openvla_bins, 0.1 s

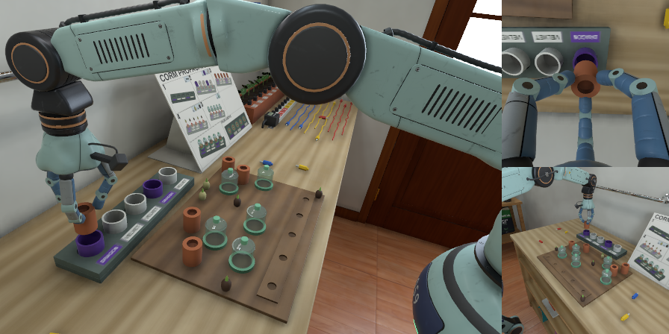R -295 70 537, -11 86 50, -74 26 -62, 31, tips 0 -23 147, 21 12 146, -21 12 147. Base. Camera 481, 11 -86 -49

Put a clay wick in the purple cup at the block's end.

127 132 131 128 128 128 29 128 128 128 128 128 128 128 128 128 128 128 128
